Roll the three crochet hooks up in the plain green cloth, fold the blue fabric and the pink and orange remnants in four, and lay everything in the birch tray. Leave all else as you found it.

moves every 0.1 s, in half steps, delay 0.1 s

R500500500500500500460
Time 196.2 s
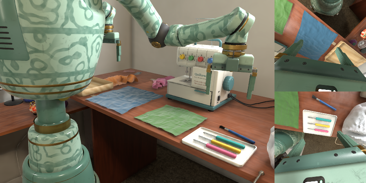C518 R574561421499600500593501463110e524517471 L467550524500600500408500539110e399481543

R499504498500496500460
R497510497500488500465
R497518497500480500500 L499498498
R499526496500474500500
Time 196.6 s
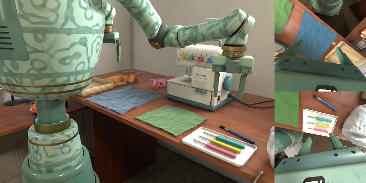C518 R573564421499600500596501471060e524518471 L467550524500600500408500539110e399481543

R499530496500470500500
R497530497500468500500
R496530495499468498500
R498530494499470498500
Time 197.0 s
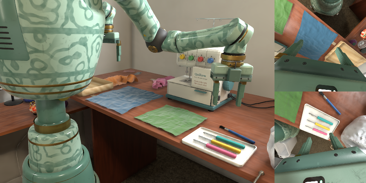C518 R573570420499600500600501494060e521522468 L467550524500600500408500539110e399481543

R499530496502470499500
R499530496502468499500
R498530494499468498500
R496530495499470498500
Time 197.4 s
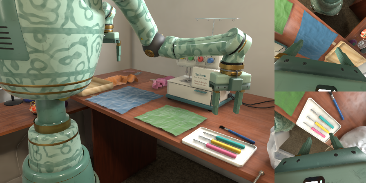C518 R573577419500600500599500517060e518526465 L467550524500600500408500539110e399481543

R496530495500470500500
R497530497500468500500
R499530496500468500500
R499530496500470500500
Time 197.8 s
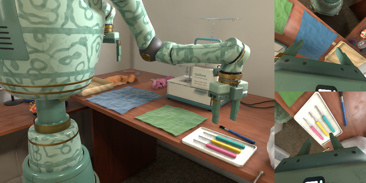C518 R572584418499600500592501540060e515530462 L467550524500600500408500539110e399481543

R498530494499470498500
R496530495499468498500
R497530497500468500500
R499530496502470499500
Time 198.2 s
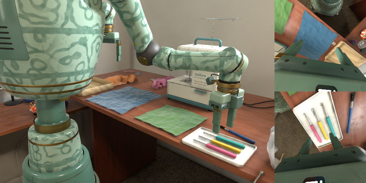C518 R571591417499600500580501560060e513533458 L467550524500600500408500539110e399481543

R499524496502474499500
R497518497500480500500
R499510498499488498500
hold
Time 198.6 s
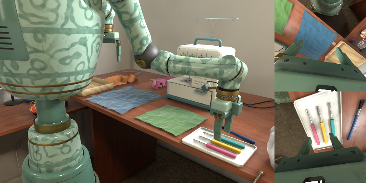C518 R571595417500600500570500571060e511535455 L467550524500600500408500539110e399481543

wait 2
R500500500
R500504497
R499508496
R499510496
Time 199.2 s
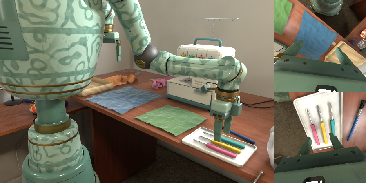C518 R571596416500600500570500571060e511535455 L467550524500600500408500539110e399481543

R499510496
R500510497
R500510500
R500510500
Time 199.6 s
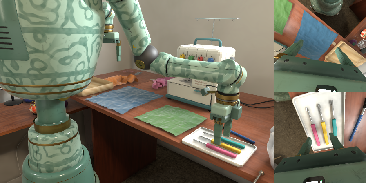C518 R571598416500600500570500571060e511535454 L467550524500600500408500539110e399481543

R500512500
R500512500
R500510500
R500510500
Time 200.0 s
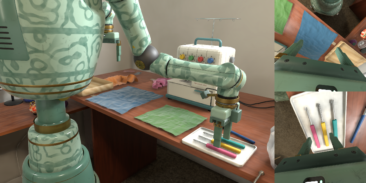C518 R571601416500600500570500571060e511535454 L467550524500600500408500539110e399481543

R500510500
R499510498
R499510498
R499510498
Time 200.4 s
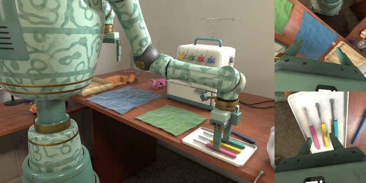C518 R571603416500600500570500571060e511536453 L467550524500600500408500539110e399481543

R500508500
R500508500
R500508500
R499508498
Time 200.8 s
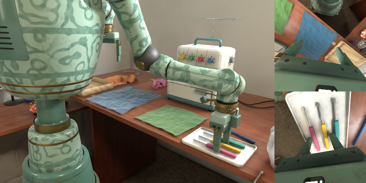C518 R571605416500600500570500571060e511536453 L467550524500600500408500539110e399481543

R499508498
R500508500
R500500500
hold
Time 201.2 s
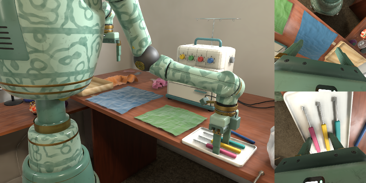C518 R571606416500600500570500571060e511536452 L467550524500600500408500539110e399481543

hold
hold
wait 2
R500498500501500502497
R500496500
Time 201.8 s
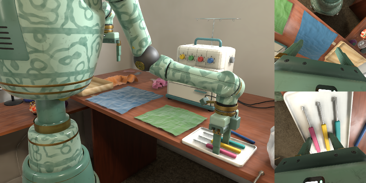C518 R571606416500600500570500571060e511536452 L467550524500600500408500539110e399481543

R500496500500500500497
hold
R500500500500500500497
hold
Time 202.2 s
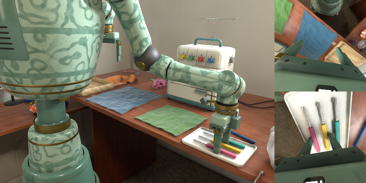C518 R571606416500600500570500571051e511536452 L467550524500600500408500539110e399481543

R499498498500500500497
R499498498
R500500500500500500497
R500500500
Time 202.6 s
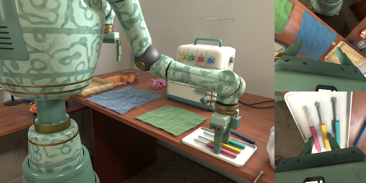C518 R571606416500600500570500571045e511536452 L467550524500600500408500539110e399481543

R500498500500500500497
hold
R500500500502500499497
hold
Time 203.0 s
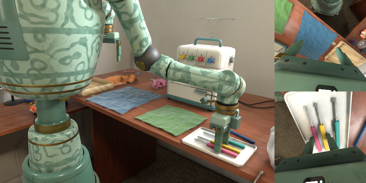C518 R571606416500600500570500571039e511536452 L467550524500600500408500539110e399481543

R499500498500500500497
hold
R500498500500500500497
hold
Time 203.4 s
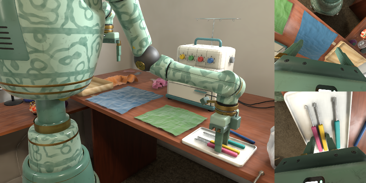C518 R571606416500600500570500571036e511536452 L467550524500600500408500539110e399481543

R500500500500500500497
hold
R499500498500500500497
R499498498
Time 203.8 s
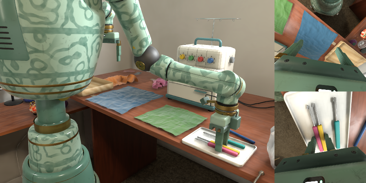C518 R571606416500600500570500571028e511536452 L467550524500600500408500539110e399481543

R499498498500500500497
hold
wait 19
R498482501
R497462505
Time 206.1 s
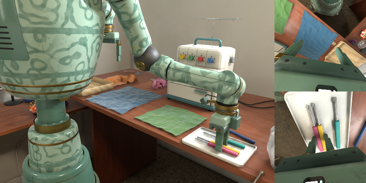C518 R571606415500600500570500571027e511536452 L467550524500600500408500539110e399481543

R490452513500504500500
R486454520500512500500
R482468526500522500500
R481484527501530502500
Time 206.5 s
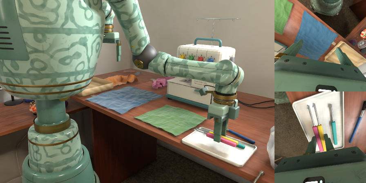C518 R569596419501600500574499567027e508534459 L467550524500600500408500539110e399481543

R478494529501534502500
R478496532500534500500
R476498534500534500500
R476500534501534502500
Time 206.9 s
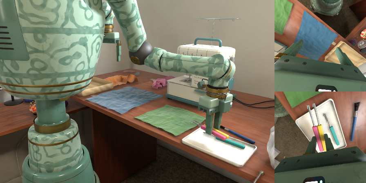C518 R564595426500600500588499547027e504531466 L467550524500600500408500539110e399481543

R476500534501534502500
R476498536500534500500
R476498536500534500500
R476498534500534500500
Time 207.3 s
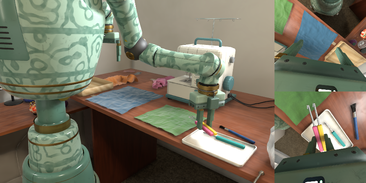C518 R559595433500600500597500523027e500528473 L467550524500600500408500539110e399481543

R476498534500532500500
R476500534501532502500
R476500534501534502500
R477498535500534500500
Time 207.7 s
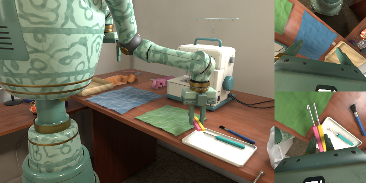C518 R554595440500600500600500498027e495524479 L467550524500600500408500539110e399481543

R477498535500534500500
R477498535500534500500
R476498534500534500500
R476498534501534502500
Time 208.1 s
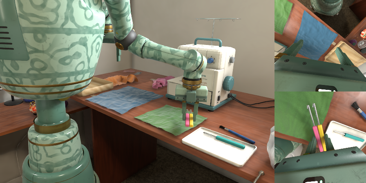C518 R549594448500600500596500472027e489519484 L467550524500600500408500539110e399481543

R476498534501534502500
R477498535500534500500e484468527
R478500532500532500500e491462529
R476506531500532500500e502454533
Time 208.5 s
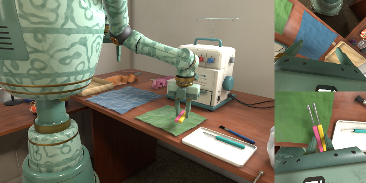C518 R544594456500600500586500449027e485513489 L467550524500600500408500539110e399481543

R472516535500530500500e507448533
R467526539501526502500e507452530
R470528533501518502500e506468519
R478524521500510500500e502486509
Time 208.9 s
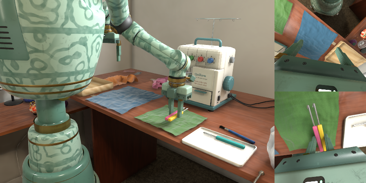C518 R538598463500600501574501432027e487504495 L467550524500600500408500539110e399481543

R489514512500506500500
hold
hold
R500498497
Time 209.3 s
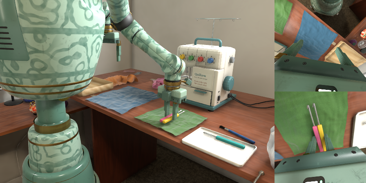C518 R536601465500600500571500430027e487503495 L467550524500600500408500539110e399481543

hold
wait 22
R500502500
R500506500
R502510499
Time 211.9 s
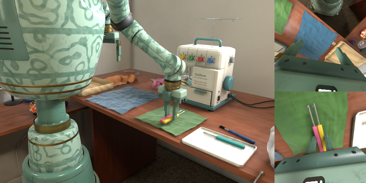C518 R536601465500600500571500430027e487504495 L467550524500600500408500539110e399481543

R500510500
R500510500
R500508500
R500506500
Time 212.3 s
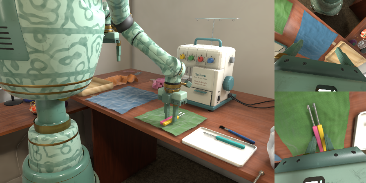C518 R536604465500600500571500430027e487505494 L467550524500600500408500539110e399481543

R500506500
R500506500
R500506500
R500506500
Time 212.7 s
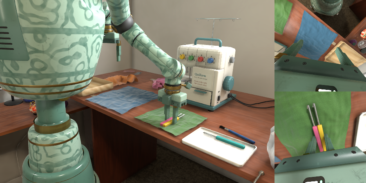C518 R536605465500600500571500430027e487506494 L467550524500600500408500539110e399481543

R500506500
R500506500
R500506500
R500500500
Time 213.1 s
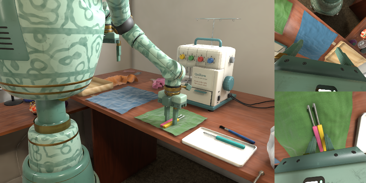C518 R537607465500600500571500430027e488507493 L467550524500600500408500539110e399481543

R499498498
hold
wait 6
R500498500499498498507
R500496500
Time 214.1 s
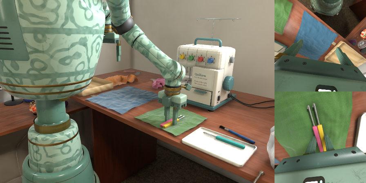C518 R537606465500600500571500430027e487507493 L467550524500600500408500539110e399481543

hold
hold
R500496500
R500492500
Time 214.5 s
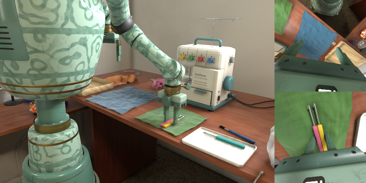C518 R537606465500600500572500430034e487506493 L467550524500600500408500539110e399481543

R499480498
R499472498
R499480498
hold
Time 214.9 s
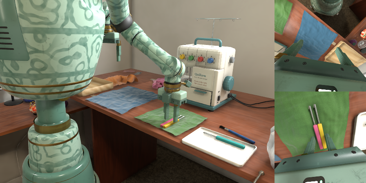C518 R537602465501600500572499430034e486504495 L467550524500600500408500539110e399481543

R500498500
hold
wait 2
R505480493500494500500e508488506
R511462488500486500500e519474513
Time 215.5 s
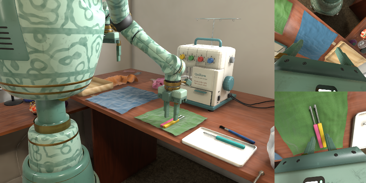C518 R537601465500600500572500431034e487503495 L467550524500600500408500539110e399481543

R519464479500478500500e533474511
R528474471500472500500e537490503
R529486470500468500500e532506494
R531494468500466500500
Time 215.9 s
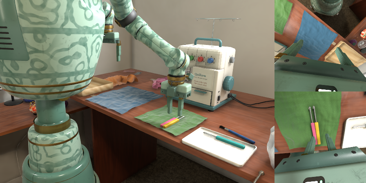C518 R542594460501600500583500445034e493500496 L467550524500600500408500539110e399481543

R532496470498464501500
R531498468498466501500
R531500468500466500500
R534500469500466500500
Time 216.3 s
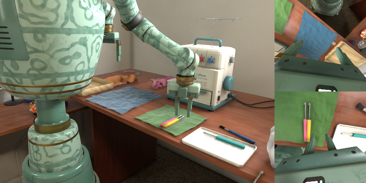C518 R548594454500600500595500468034e500505493 L467550524500600500408500539110e399481543

R534498469499466498500
R534498469500466497500e522526479
R532498467500466500500e522528476
R532498467500466500500e526522475
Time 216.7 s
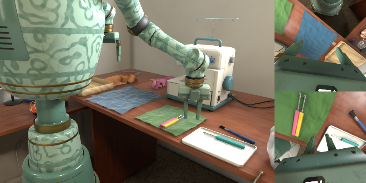C518 R556594447500600500600500493034e505510488 L467550524500600500408500539110e399481543

R532500470500466500500e527518477
R532500470499466498500e529516478
R534498469499464498500
R532498467500466500500
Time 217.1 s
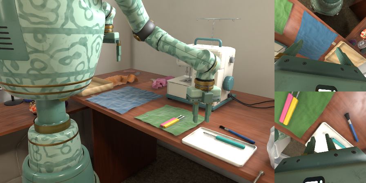C518 R563594441500600500598500519034e512514483 L467550524500600500408500539110e399481543

R532498467500466500500
R531498468500466500500
R532498470500466500500
R532500470499466498500
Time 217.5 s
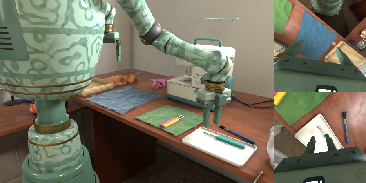C518 R570594434500600500590500544034e518516477 L467550524500600500408500539110e399481543

R532500470499466498500
R531502471500466500500
R528508471500470500500
R526516475500474500500
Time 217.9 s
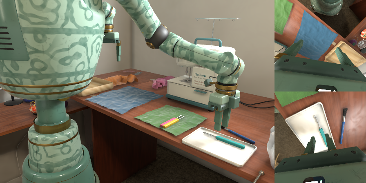C518 R576594428500600500576500565034e523519470 L467550524500600500408500539110e399481543

R518528484502484499500
R509534492
R500522497
R499506498
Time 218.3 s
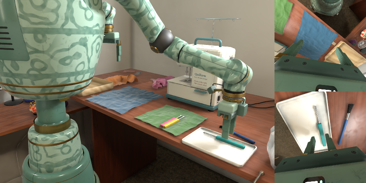C518 R580601425500600501569500572034e525522465 L467550524500600500408500539110e399481543

hold
hold
R501504502
R501510502
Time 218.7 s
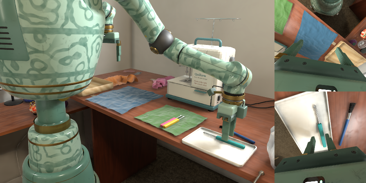C518 R580601425500600501570500572034e525522465 L467550524500600500408500539110e399481543

R501516502
R503520500
R502518499499500498500
R500512500
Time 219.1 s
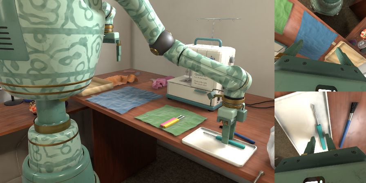C518 R580605425500600500570500572034e525524463 L467550524500600500408500539110e399481543

hold
hold
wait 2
R500498500500500500497
hold
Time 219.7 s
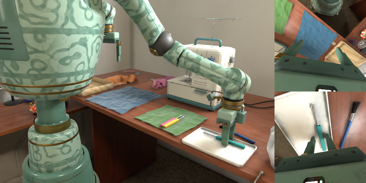C518 R580606425501600500570499572033e525524463 L467550524500600500408500539110e399481543

R500500500500500500497
hold
R499500498500500500497
hold
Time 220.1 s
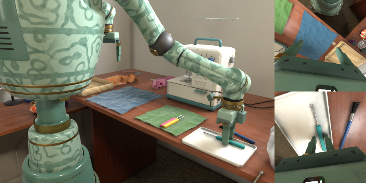C518 R580606425501600500570500572025e525524463 L467550524500600500408500539110e399481543

R500498500500500500497
hold
R500498500500500500497
hold
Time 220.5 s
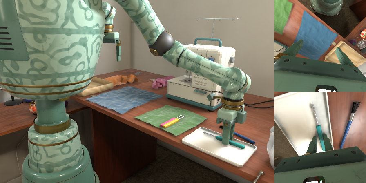C518 R580606425501600500570500572019e525524463 L467550524500600500408500539110e399481543

R499500498500500500497
hold
R500500500500500500497
hold
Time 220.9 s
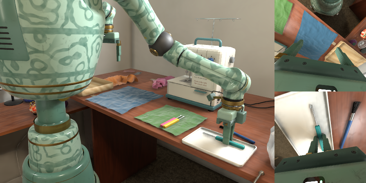C518 R580606425501600500570500572014e525524463 L467550524500600500408500539110e399481543

R500498500500500500497
hold
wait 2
R497482500
R496462501500502500500
